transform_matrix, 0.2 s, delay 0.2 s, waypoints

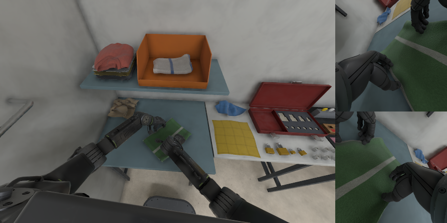R 455 -1 801, 1 0 -100, 91 -42 0, 46, tips 12 10 104, 18 69 105, 4 69 105, -11 69 102, -23 70 92. L 550 115 802, 0 0 -100, -66 75 0, 46, tips 12 -10 104, 18 -68 105, 3 -69 105, -11 -68 102, -24 -70 92. Base. Head 7 50. Camera 130 11 1503, 63 8 -77, 12 -99 0
right matrix: 0.424 0.906 0.005 0.455 0.906 -0.424 0.001 -0.001 0.003 0.004 -1.000 0.801; gripper: 0.046; thumb: 0.012 0.010 0.104; index: 0.018 0.069 0.105; middle: 0.004 0.069 0.105; ring: -0.011 0.069 0.102; little: -0.023 0.070 0.092
left matrix: -0.755 -0.656 0.005 0.550 -0.656 0.755 0.002 0.115 -0.005 -0.002 -1.000 0.802; gripper: 0.046; thumb: 0.012 -0.010 0.104; index: 0.018 -0.068 0.105; middle: 0.003 -0.069 0.105; ring: -0.011 -0.068 0.102; little: -0.024 -0.070 0.092
base: 0.000 0.000 0.000
head: 0.122 0.880

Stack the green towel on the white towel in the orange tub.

right matrix: 0.424 0.906 0.005 0.455 0.906 -0.424 0.001 -0.002 0.003 0.004 -1.000 0.799; middle: 0.004 0.067 0.105; ring: -0.011 0.068 0.102; little: -0.023 0.069 0.092
left matrix: -0.757 -0.654 0.008 0.550 -0.654 0.757 0.004 0.115 -0.008 -0.002 -1.000 0.796; gripper: 0.045; middle: 0.003 -0.067 0.105; little: -0.023 -0.070 0.092
head: 0.123 0.879
